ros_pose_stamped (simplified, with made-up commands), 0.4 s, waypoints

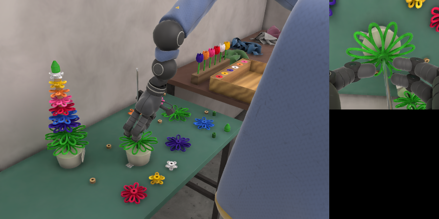R 576 91 109, 23 24 -94, -44 89 12, 26, tips 0 -25 158, 15 23 160, -15 23 160. Camera -119 553 674, 67 -56 -49, -63 -78 3
pose: {position: {x: 0.5759, y: 0.0910, z: 0.1090}, orientation: {x: -0.216, y: 0.962, z: 0.093, w: 0.139}}
gripper: {position: 0.0256}
thumb: {thumb_x: 0.0000, thumb_y: -0.0251, thumb_z: 0.1585}
index: {index_x: 0.0152, index_y: 0.0233, index_z: 0.1599}
middle: {middle_x: -0.0152, middle_y: 0.0227, middle_z: 0.1596}

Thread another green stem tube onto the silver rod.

pose: {position: {x: 0.5380, y: 0.0581, z: 0.1204}, orientation: {x: -0.216, y: 0.963, z: 0.090, w: 0.136}}
gripper: {position: 0.0229}
thumb: {thumb_x: 0.0000, thumb_y: -0.0232, thumb_z: 0.1585}
index: {index_x: 0.0152, index_y: 0.0223, index_z: 0.1599}
middle: {middle_x: -0.0152, middle_y: 0.0223, middle_z: 0.1595}
